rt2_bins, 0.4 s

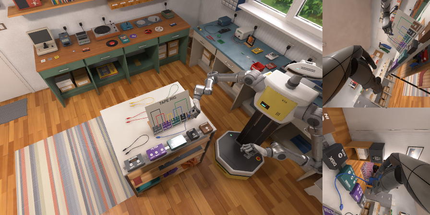R 582 -385 220, 78 -12 -61, 18 98 4, 0, tips 18 41 122, 20 60 124, 7 49 68, -11 47 60. L 484 79 181, 73 -32 -60, -18 76 -63, 14, tips 16 -29 122, 18 -72 124, 7 -47 80, -11 -44 71. Base. Camera 1251 133 1408, -36 -49 -79, -79 62 -2

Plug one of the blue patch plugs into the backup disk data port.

0 129 167 81 128 128 128 255 128 128 128 128 128 128 128 128 128 128 128 128 128 128 128 128 128 128 220 128 128 128 128 128 128 128 128 128 128 128 128 128 128 128
